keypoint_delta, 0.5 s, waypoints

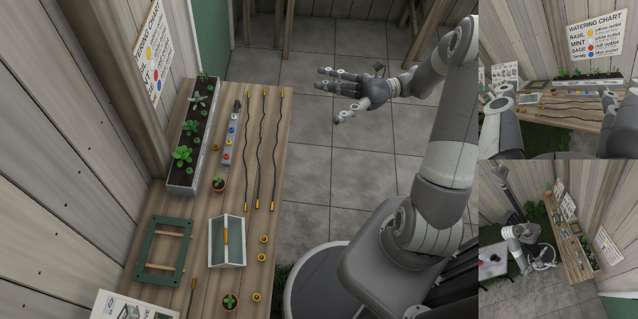R 242 858 694, -98 7 -17, -14 28 95, 152, tips 0 -93 176, 30 125 157, 0 90 178, -30 125 157. Base. Camera 1150, -3 87 50, 100 3 0

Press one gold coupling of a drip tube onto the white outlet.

R492495523512557509503510457t500518500i500500500m500479499r500500500 B500500500
